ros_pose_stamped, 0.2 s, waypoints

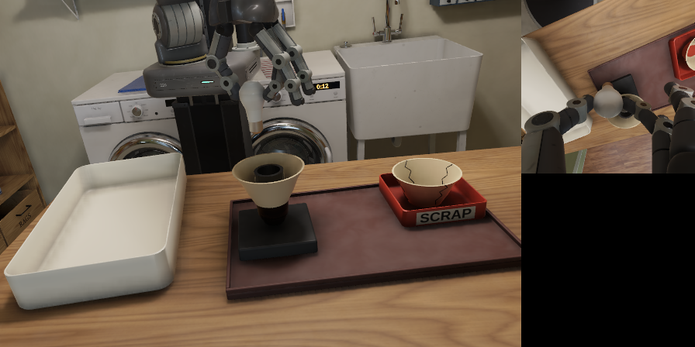R 522 290 254, 0 0 -100, 24 97 0, 40, tips 0 -33 175, 30 95 176, 0 31 177, -30 95 176. Camera 1251 458 440, -88 -21 -42, -17 98 -11
pose: {position: {x: 0.5216, y: 0.2901, z: 0.2539}, orientation: {x: -0.121, y: -0.993, z: 0.000, w: 0.001}}
gripper: {position: 0.0400}
thumb: {thumb_x: 0.0000, thumb_y: -0.0327, thumb_z: 0.1753}
index: {index_x: 0.0303, index_y: 0.0945, index_z: 0.1761}
middle: {middle_x: 0.0000, middle_y: 0.0306, middle_z: 0.1775}
ring: {ring_x: -0.0303, ring_y: 0.0947, ring_z: 0.1759}

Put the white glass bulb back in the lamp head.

pose: {position: {x: 0.5412, y: 0.2973, z: 0.2586}, orientation: {x: 0.081, y: -0.997, z: 0.000, w: -0.002}}
gripper: {position: 0.0252}
thumb: {thumb_x: 0.0000, thumb_y: -0.0154, thumb_z: 0.1705}
index: {index_x: 0.0303, index_y: 0.0952, index_z: 0.1761}
middle: {middle_x: 0.0000, middle_y: 0.0036, middle_z: 0.1685}
ring: {ring_x: -0.0303, ring_y: 0.0952, ring_z: 0.1758}
